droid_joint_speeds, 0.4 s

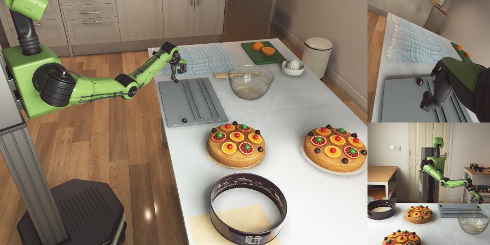R joints 58 -18 51 -75 -15, 715 55 53, -1 1 -100, 89 45 0, 29, tips 16 16 107, 16 77 107, 6 44 74, -10 40 66. Torso joints 537. Base. Camera -135 -1207 907, 46 65 -61, 82 -58 0

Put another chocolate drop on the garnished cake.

[0.18, -0.03, -0.47, 0.28, 0.03, 0.70, 0.000, 0.000, 0.000, 0.000, 0.000, 0.000, 0.000, 0.000, 0.000, 0.000, 0.000, 0.000, 0.000, 0.000, 0.000, 0.000]
